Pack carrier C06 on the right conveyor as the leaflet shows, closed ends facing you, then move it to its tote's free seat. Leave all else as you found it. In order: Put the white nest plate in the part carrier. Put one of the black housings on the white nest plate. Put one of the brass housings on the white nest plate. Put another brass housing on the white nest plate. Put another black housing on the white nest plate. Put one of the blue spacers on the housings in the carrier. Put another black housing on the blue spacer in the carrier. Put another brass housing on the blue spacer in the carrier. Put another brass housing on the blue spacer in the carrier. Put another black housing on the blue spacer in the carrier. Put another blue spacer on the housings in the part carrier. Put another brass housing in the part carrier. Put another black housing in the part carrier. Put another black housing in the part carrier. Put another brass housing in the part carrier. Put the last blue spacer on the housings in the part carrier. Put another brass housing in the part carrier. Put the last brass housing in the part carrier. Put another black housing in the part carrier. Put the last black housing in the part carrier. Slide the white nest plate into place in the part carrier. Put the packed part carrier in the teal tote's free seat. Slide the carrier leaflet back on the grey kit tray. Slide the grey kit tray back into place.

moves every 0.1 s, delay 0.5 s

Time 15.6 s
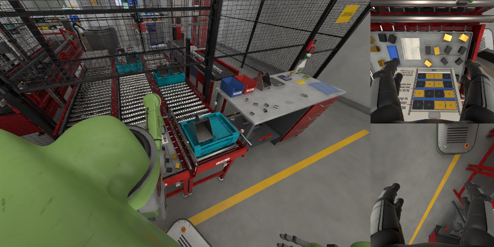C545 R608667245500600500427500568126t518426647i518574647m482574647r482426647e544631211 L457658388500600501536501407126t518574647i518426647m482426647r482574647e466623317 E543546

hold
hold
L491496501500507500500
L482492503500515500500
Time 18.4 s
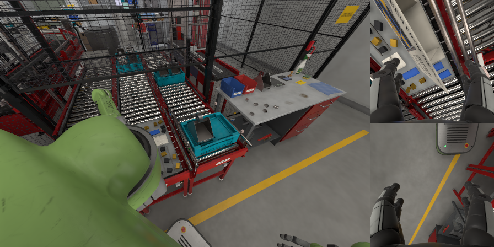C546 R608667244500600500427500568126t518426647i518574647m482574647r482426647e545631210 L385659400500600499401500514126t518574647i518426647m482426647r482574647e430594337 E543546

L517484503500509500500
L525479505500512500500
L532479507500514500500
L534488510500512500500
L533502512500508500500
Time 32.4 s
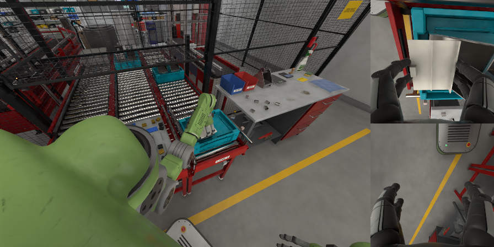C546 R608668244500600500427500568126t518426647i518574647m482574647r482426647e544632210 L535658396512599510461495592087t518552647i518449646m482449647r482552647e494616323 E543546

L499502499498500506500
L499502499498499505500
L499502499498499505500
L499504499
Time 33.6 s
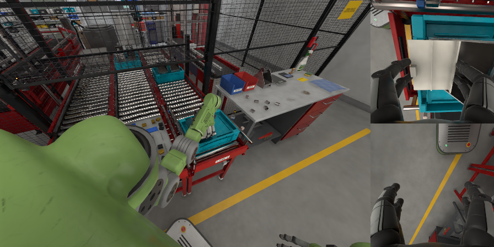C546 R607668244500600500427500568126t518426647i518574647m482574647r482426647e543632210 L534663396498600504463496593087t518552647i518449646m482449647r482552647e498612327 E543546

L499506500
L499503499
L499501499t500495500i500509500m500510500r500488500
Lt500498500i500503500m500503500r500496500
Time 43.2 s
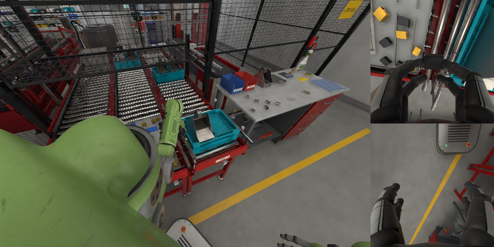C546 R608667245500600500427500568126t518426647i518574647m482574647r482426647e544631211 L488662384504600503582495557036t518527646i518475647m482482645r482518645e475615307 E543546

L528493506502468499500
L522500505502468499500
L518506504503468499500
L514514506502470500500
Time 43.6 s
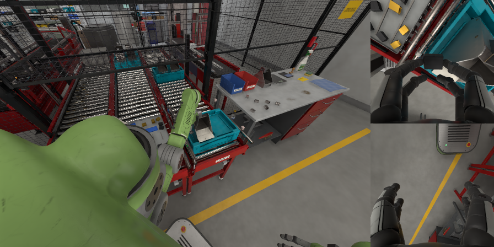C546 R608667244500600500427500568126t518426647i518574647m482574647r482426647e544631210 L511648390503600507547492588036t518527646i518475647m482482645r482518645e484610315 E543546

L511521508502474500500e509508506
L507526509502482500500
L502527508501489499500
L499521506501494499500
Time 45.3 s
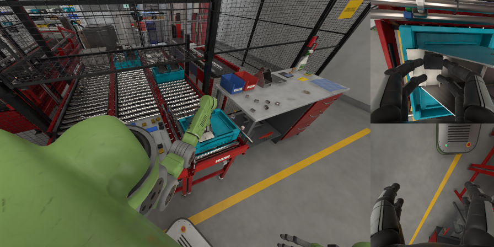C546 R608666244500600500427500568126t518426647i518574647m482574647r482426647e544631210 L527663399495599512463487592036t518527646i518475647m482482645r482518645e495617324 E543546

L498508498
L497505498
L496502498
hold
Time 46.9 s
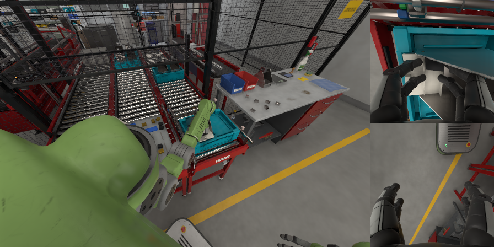C546 R608666244500600500427500568126t518426647i518574647m482574647r482426647e544631210 L525670399494599511464487592042t518529646i518472646m482479645r482520645e495620324 E543546

Lt500502500i500498500m500497501r500504501
hold
L500498499m500498500
L500490500
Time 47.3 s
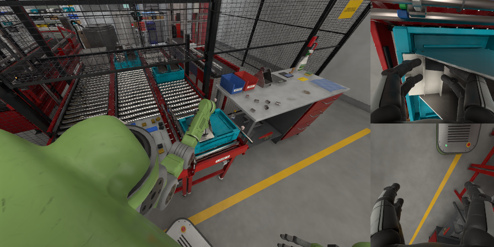C546 R608666244500600500427500568126t518426647i518574647m482574647r482426647e544631210 L525670399494599511464487592044t518530646i518470646m482471646r482528646e495620324 E543546

L500481500
L500476498500502500500
L499474496500505499500
L497476492500513498500
L496479488500521496500
L494483486499526494500
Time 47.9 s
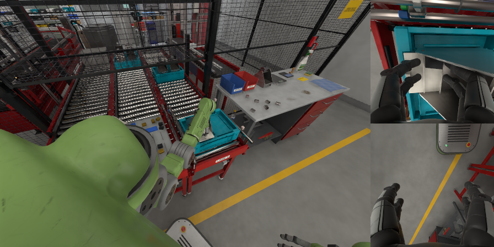C546 R608666244500600500427500568126t518426647i518574647m482574647r482426647e544631210 L525667400494599511464487592047t518532646i518469646m482468647r482532647e495619324 E543546

L491487486498528494500
L485492485498526495500
L479496484499522496500
L471501483499513497500
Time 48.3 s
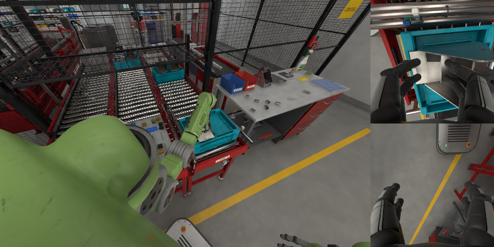C546 R607667244500600500427500568126t518426647i518574647m482574647r482426647e544631210 L525657397498599512477488597048t518532646i518468646m482468647r482532647e494616324 E543546

L464506482
L457511482500497500500
L452515484500495501500
L450520486499500501500
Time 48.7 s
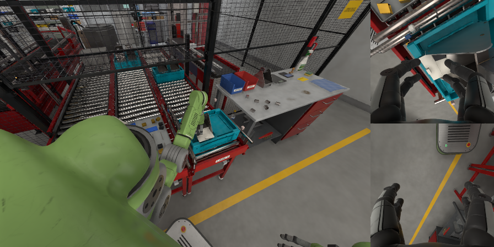C546 R608666244500600500427500568126t518426647i518574647m482574647r482426647e544631211 L521652392510599509512490599048t518532646i518468646m482468647r482532647e488615319 E543546

L449525489498507500500
L449529492496516498500
L451531495495523497500
L454532497495528497500
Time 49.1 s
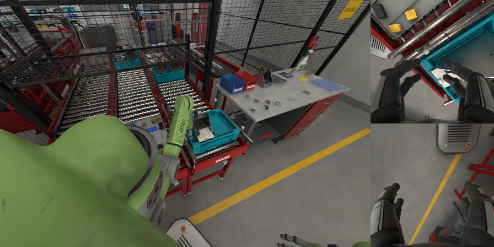C546 R608666244500600500427500568126t518426647i518574647m482574647r482426647e544631211 L504655384513599509520489597048t518532646i518468646m482468647r482532647e480619309 E543546

L457531499494530498500
L461529499494529498500
L466527499495526499500
L472524499496521500500
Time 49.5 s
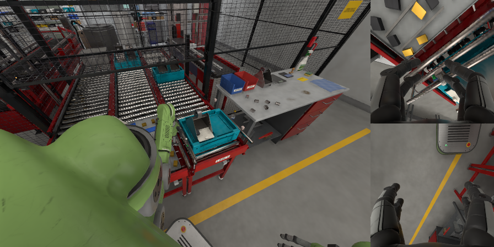C545 R608667245500600500427500568126t518426647i518574647m482574647r482426647e544631211 L484665380516599504532491594048t518532646i518468646m482468647r482532647e472622303 E543546

L478521498497517500500
L487516498499510500500
L495511499500504501500
L499506499
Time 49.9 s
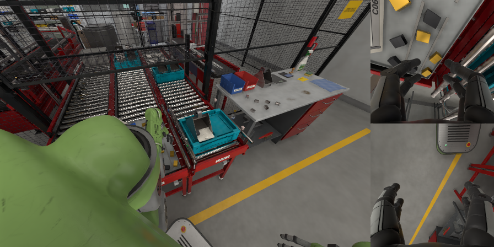C546 R608666245500600500427500568126t518426647i518574647m482574647r482426647e544631211 L464681378519597485572497569048t518532646i518468646m482468647r482532647e466620311 E543546

hold
hold
hold
hold
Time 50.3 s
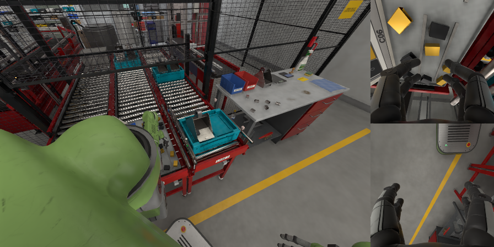C546 R608666244500600500427500568126t518426647i518574647m482574647r482426647e544631210 L456689378515596476585499553048t518532646i518468646m482468647r482532647e463619318 E543546

L500507498
L500515498500499500500
L500518499
L499518499
L500515498
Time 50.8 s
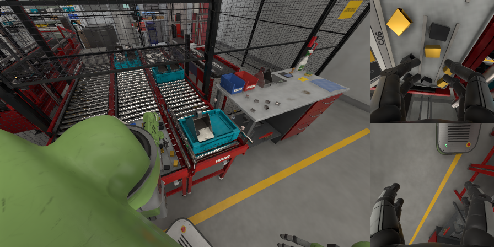C546 R608666244500600500427500568126t518426647i518574647m482574647r482426647e544631211 L456691378514596477585500552048t518532646i518468646m482468647r482532647e463620318 E543546

L500509499t500498500i500502500m500503500r500497500
Lt500492500i500508500m500508500r500491500
Lt500499500i500502500m500502500r500498500
Lt500495499i500507499m500507498r500493498
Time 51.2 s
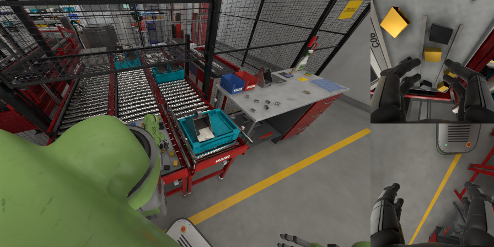C546 R608666245500600500427500568126t518426647i518574647m482574647r482426647e544631211 L456696378515596476585500553048t518532646i518468646m482468647r482532647e463622319 E543546

Lt500500501i500500501m500503500r500497500
Lt500501500i500499500m500504500r500495500
Lt500501500i500499500m500503501
Lt500497499i500504499m500501500r500499500
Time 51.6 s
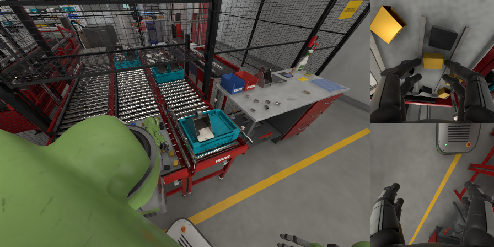C546 R608666244500600500427500568126t518426647i518574647m482574647r482426647e544631210 L456701378515596476585500553043t518530646i518470646m482470647r482530647e462624319 E543546

Lt500493498i500509498m500505498r500495498
Lt500499500i500502500m500502500r500499500
Lt500499500i500503500m500503500r500497500
Lt500497499i500506498m500505499r500495499
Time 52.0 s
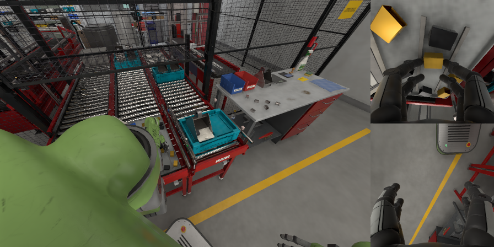C546 R608666244500600500427500568126t518426647i518574647m482574647r482426647e544631211 L456701378515596477585500553039t518528647i518473647m482476646r482524646e462624319 E543546

L500497499
L500488499t500495499r500495499
L501477499i500505500m500502500
L505468499t500496500i500504500
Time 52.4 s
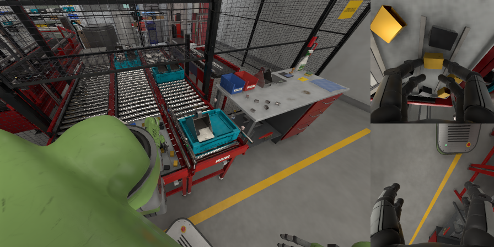C546 R608666244500600500427500568126t518426647i518574647m482574647r482426647e544631211 L456701378515596477585500553036t518526646i518474646m482479645r482520645e463624319 E543546

L512464499500499500500i500505500m500502500r500499500
L523460501500497499500t500496500i500506499m500502500r500498500
L533457503499495499500i500507499m500502500
L538456503499494499500
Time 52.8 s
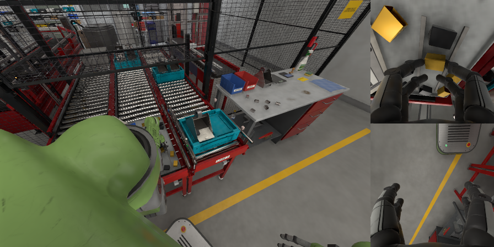C546 R608666244500600500427500568126t518426647i518574647m482574647r482426647e544631210 L456699378515596477585500553033t518525646i518477645m482484645r482516645e463623319 E543546

L542458503500493499500
L544461505500491498500
L546463506500488498500e512484504
L547466508500484498500t500496499e513487505
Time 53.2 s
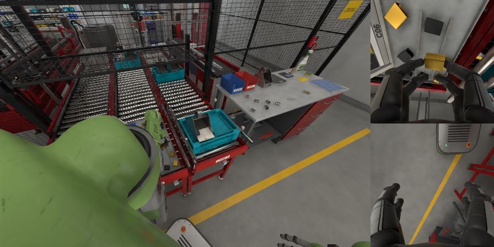C546 R608666244500600500427500568126t518426647i518574647m482574647r482426647e544631211 L459686378515596478584499554032t518524646i518476646m482485645r482514645e465618316 E543546

L549470509500480497500i500506498e513495506
L551475511501475497500m500499500r500501500
L551479512502472497500t500497499
L547487512502470497500i500505498
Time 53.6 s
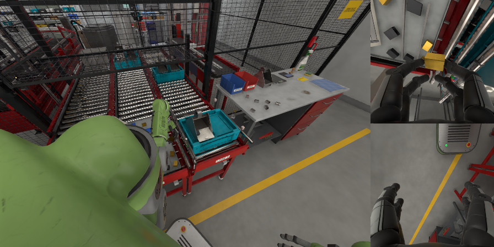C546 R608666245500600500427500568126t518426647i518574647m482574647r482426647e544631211 L479666381519596480577498564032t518524647i518477647m482486645r482513645e470612316 E543546

L543493512502469497500t500496499i500506498m500501500
L539500511503469497500i500507498r500499500
L534506510503469498500m500502500r500498500
L529511510503471498500
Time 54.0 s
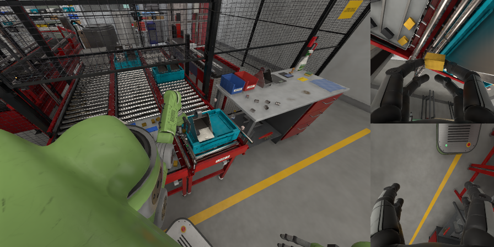C546 R608667244500600500427500568126t518426647i518574647m482574647r482426647e544631211 L501653386526596488554496584032t518524646i518477647m482486645r482513645e476610318 E543546

L524514511504474498500
L517517511503479499500
L511519512502485499500
L505517509502491500500i500506498m500499500r500501500
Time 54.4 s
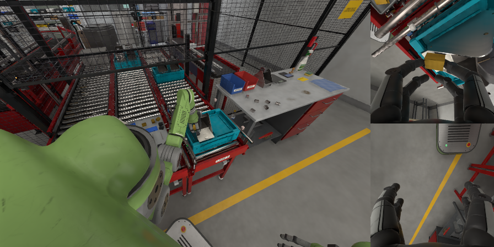C546 R608667244500600500427500568126t518426647i518574647m482574647r482426647e544631210 L521649392531595505511492599032t518524646i518476646m482486645r482514645e483618319 E543546

L499512506501496500500t500497499m500498500r500502500
L498507502i500505499
hold
L499500499501500500500t500496499i500507498m500501500r500499500
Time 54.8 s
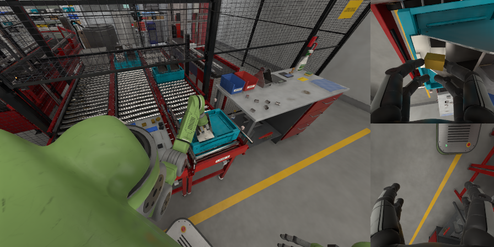C546 R608667244500600500427500568126t518426647i518574647m482574647r482426647e544631211 L532655397528594519472488595031t518524646i518476646m482488645r482512645e487624318 E543546

Li500508498
hold
hold
L498503501
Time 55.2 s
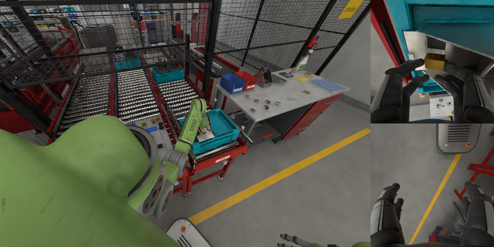C546 R608667244500600500427500568126t518426647i518574647m482574647r482426647e544631210 L533661400526594522464488593032t518524646i518476646m482486645r482513645e488626318 E543546

L498506502499501500500
L499509501
L499510500
L498510499
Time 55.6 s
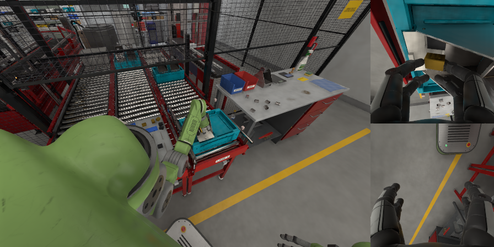C546 R608667244500600500427500568126t518426647i518574647m482574647r482426647e544631211 L533661401526594523464487592031t518524646i518477646m482487645r482513645e488627318 E543546

L498507498
L497504498
L496502498
hold
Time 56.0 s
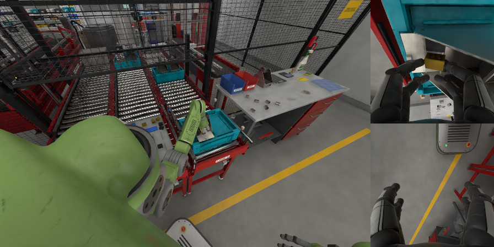C546 R608667244500600500427500568126t518426647i518574647m482574647r482426647e544631210 L533664401526594522465488593031t518524646i518477646m482487645r482512645e488627319 E543546

L499500498i500506499
Lt500499500i500502500
Lt500501500i500499500m500499500r500501500
Lt500502500i500499500m500498500r500502500
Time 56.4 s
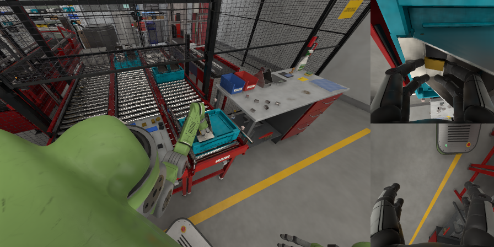C546 R608667244500600500427500568126t518426647i518574647m482574647r482426647e544631210 L532668401526594522465488593031t518524646i518477646m482487645r482512645e487628318 E543546

Lt500502500i500498499m500497500r500503500
Lt500503500i500498500m500497500r500503500
Lt500506500i500494500m500492501r500508501
Lt500507500m500487501r500514501
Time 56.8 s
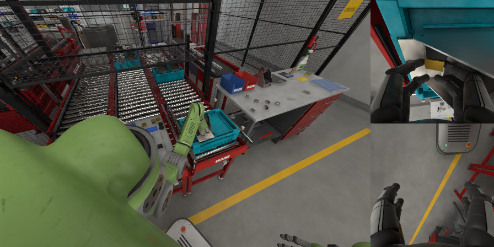C546 R607667244500600500427500568126t518426647i518574647m482574647r482426647e544631210 L531668401526594522465488593032t518524646i518476647m482487645r482512645e487629318 E543546

Lt500505500i500497500m500488501r500513501
Lm500491501
Lr500505501
hold
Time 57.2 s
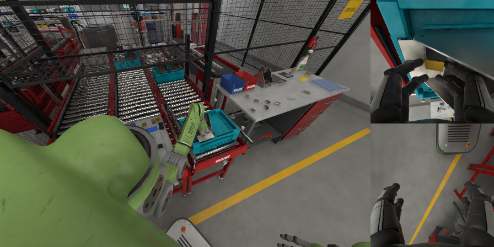C546 R608667244500600500427500568126t518426647i518574647m482574647r482426647e544631210 L531668401526594522465488593037t518527646i518474647m482484645r482515645e487629318 E543546

Lt500502501i500498500m500497501r500503501
Lt500502500m500497500
L499498499r500502500
L500490500t501500500
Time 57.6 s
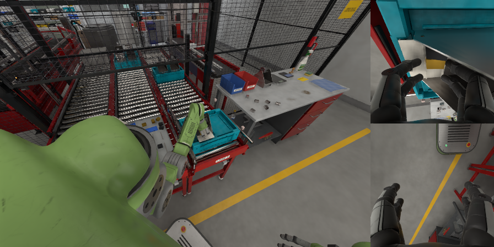C546 R608667244500600500427500568126t518426647i518574647m482574647r482426647e544631210 L531668401526594522465488593047t518533646i518470647m482473646r482528646e487629318 E543546

L500482500500500501500t500498500
L499479498498499503500t500497500
L498481496495499506500
L496485495491498510500
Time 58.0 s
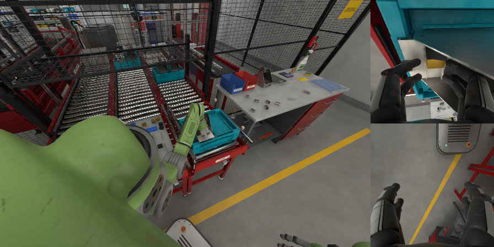C546 R608667244500600500427500568126t518426647i518574647m482574647r482426647e544631210 L531668401526594522465488593050t518535647i518469647m482469647r482531647e487629318 E543546

L493490494488498513500t500503500i500497500m500497500r500503500
L493494493488499513500t500509500i500491500m500491500r500509500
L493498493490499512500t500514500i500486500m500486500r500514500
L495502494493499508500
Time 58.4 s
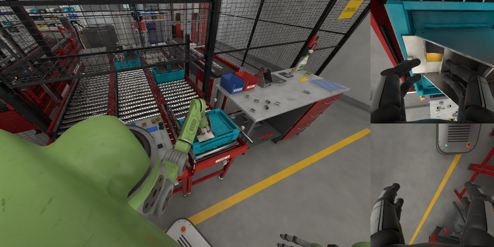C546 R608667244500600500427500568126t518426647i518574647m482574647r482426647e544631210 L531661401523595520464489593049t518533647i518468647m482468646r482532647e488626319 E543546

L497504496
L498503498499500501500
L499501499
hold
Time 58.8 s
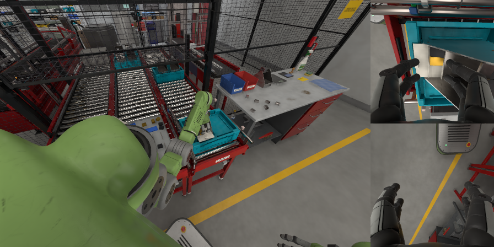C546 R608667244500600500427500568126t518426647i518574647m482574647r482426647e544631210 L528658398505600505463498593058t518537647i518464647m482464646r482537647e493616326 E543546

hold
hold
L500507499
L500514498
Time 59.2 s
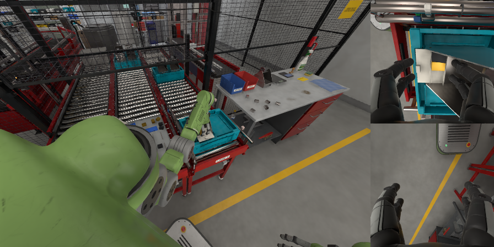C546 R607667244500600500427500568126t518426647i518574647m482574647r482426647e544631210 L527659397500600500463500593076t518546646i518454647m482454646r482546647e495613328 E543546

L500513498
L499509499
L500505497
L501501494
L501499494
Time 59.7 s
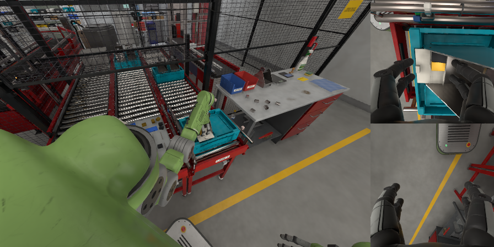C546 R608667244500600500427500568126t518426647i518574647m482574647r482426647e544631210 L527661397500600500463500593076t518546646i518454647m482454646r482546647e495614328 E543546

L501500495
L501500496
hold
hold
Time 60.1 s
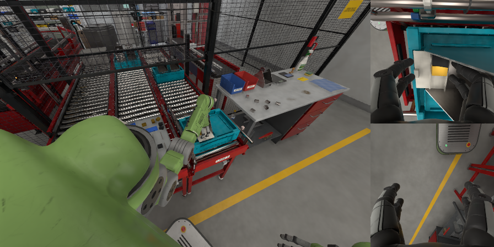C546 R608667244500600500427500568126t518426647i518574647m482574647r482426647e544631210 L527666396500600500463500593076t518546646i518454647m482454646r482546647e495616327 E543546

hold
L499499500
L499496500
L499489500
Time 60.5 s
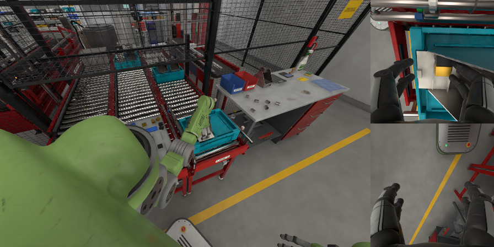C546 R608667244500600500427500568126t518426647i518574647m482574647r482426647e544631210 L528666394500600500463500593076t518546646i518454647m482454646r482546647e494617326 E543546

L500482501
L505481505
L511484509
L515488512
L516491513
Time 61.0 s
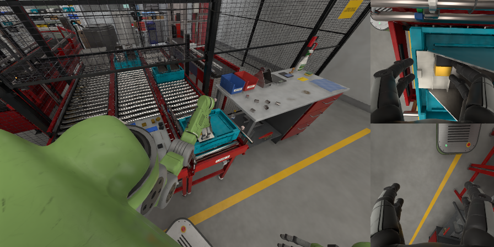C546 R608667244500600500427500568126t518426647i518574647m482574647r482426647e544631210 L528666395500600500463500593076t518546646i518454647m482454646r482546647e495617326 E543546

L512495509
L507498505
L502499502
L500498500
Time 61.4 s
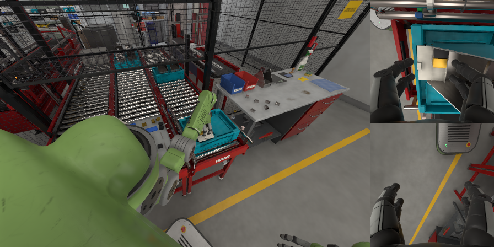C546 R608667244500600500427500568126t518426647i518574647m482574647r482426647e544631211 L530658397500600500463500593076t518546646i518454647m482454646r482546647e497612330 E543546

hold
hold
hold
L493494490500501500500t500497500i500503500m500503500r500498500
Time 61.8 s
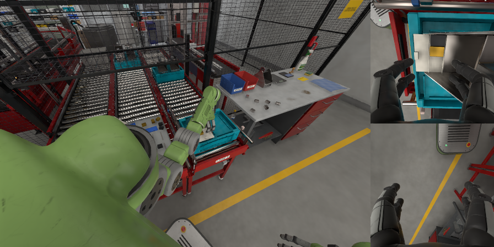C546 R607667244500600500427500568126t518426647i518574647m482574647r482426647e543631210 L535656402500600500463500593076t518546646i518454647m482454646r482546647e500607334 E543546

L485487480500503500500t500491500i500508500m500509500r500492500
L475484470500504499500t500488500i500512500m500512500r500488500
L466483464500506499500t500488500i500512500m500512500r500488500
Re501501501 L456489466500507500500t500497500i500503500m500502500r500497500e472498465
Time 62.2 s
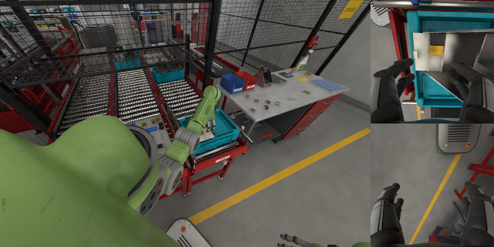C546 R607667244500600500427500568126t518426647i518574647m482574647r482426647e544631210 L536656402500600500463500593076t518546646i518454647m482454646r482546647e501607335 E543546

L448498471499508500500t500496499i500507499m500507499r500493499
L443507479499509500500t500498500i500502500m500502500r500498500
L441514487499509500500t500499500m500502500
L441519492499509500500t500495500i500507499m500506500r500493499
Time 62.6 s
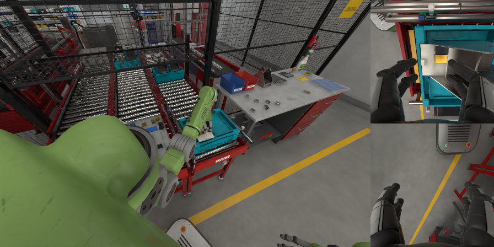C546 R607667244500600500427500568126t518426647i518574647m482574647r482426647e543631210 L527651393501600501467500595059t518537647i518462647m482463646r482538647e496610327 E543546

L441522495499508500500t500500501i500501500m500500501r500499500
L442523497499508500500t500496499i500506499m500505499r500494499
L442524498500509500500t500499500i500499500m500500501r500501500
L443526499500510500500t500499500
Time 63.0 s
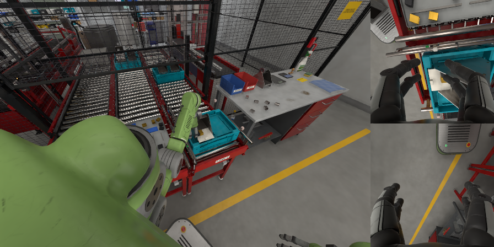C545 R608668245500600500427500568126t518426647i518574647m482574647r482426647e544633211 L505653383503600502479499598048t518532646i518468646m482468646r482532646e483613313 E543546

L445528500500511499500i500498501m500499501
L447531502500513499500
L448532504501514500500
L452532505501514500500
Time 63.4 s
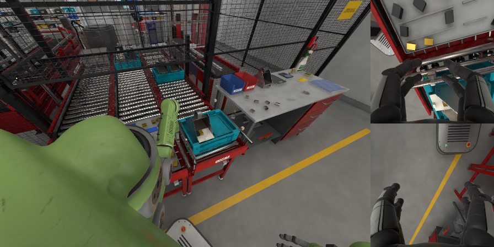C546 R608668245500600500427500568126t518426647i518574647m482574647r482426647e544632211 L483661381505600500491500600043t518530647i518471646m482470647r482529646e474618306 E543546

L458531505500513499500
L465527504500511499500
L473522503501509500500
L484517501501506501500
